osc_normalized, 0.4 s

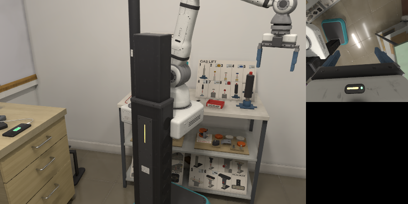R 56 -439 409, 0 0 -100, 0 -100 0, 110. Base. Camera -992 -608 606, 76 55 -34, 58 -81 0

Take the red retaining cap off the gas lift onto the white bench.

[0.242, 0.098, -0.048, 0.000, 0.000, 0.000, -0.23, -0.015, 0.000, 0.002]
